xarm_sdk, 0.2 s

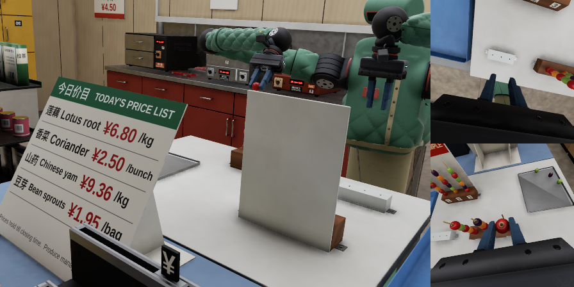R 637 -342 284, 71 -5 -71, -8 -100 0, 29. L 745 58 289, 0 0 -100, -16 -99 0, 28. Base. Camera 1923 207 476, -84 -46 -28, -49 87 5
right.set_servo_cartesian([636.9, -342.4, 284.2, -179.9, -45.0, -4.5])
right.set_gripper_position(221)
left.set_servo_cartesian([744.8, 58.4, 289.4, 180.0, -0.1, -9.4])
left.set_gripper_position(214)
base.move(0.0, 0.0, 0.0)

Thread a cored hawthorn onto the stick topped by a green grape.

right.set_servo_cartesian([646.5, -342.9, 284.5, -179.9, -45.0, -4.5])
right.set_gripper_position(192)
left.set_servo_cartesian([744.6, 58.3, 289.5, 180.0, -0.1, -9.4])
base.move(0.1, 0.0, 0.0)
